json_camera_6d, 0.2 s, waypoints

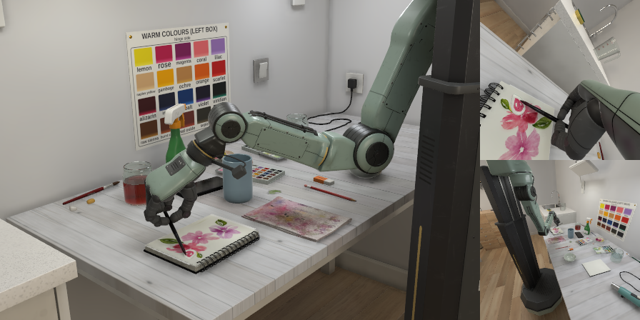R -159 137 1198, -14 80 58, -88 16 -45, 0, tips 22 43 128, 25 64 131, 8 53 82, -14 49 73. Base. Camera 557, -2 -95 -31
{"arm": {"position": [-0.159, 0.137, 1.198], "rotation": [0.454, 0.571, -0.684, -0.880, 0.164, -0.447], "gripper": 0.000, "thumb": [0.022, 0.043, 0.128], "index": [0.025, 0.064, 0.131], "middle": [0.008, 0.053, 0.082], "ring": [-0.014, 0.049, 0.073]}, "base": [0.000, 0.000, 0.000]}

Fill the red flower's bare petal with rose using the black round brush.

{"arm": {"position": [-0.154, 0.140, 1.191], "rotation": [0.454, 0.570, -0.685, -0.880, 0.163, -0.447], "gripper": 0.000, "thumb": [0.022, 0.045, 0.128], "index": [0.025, 0.062, 0.130], "middle": [0.008, 0.053, 0.082], "ring": [-0.014, 0.049, 0.073]}, "base": [0.000, 0.000, 0.000]}
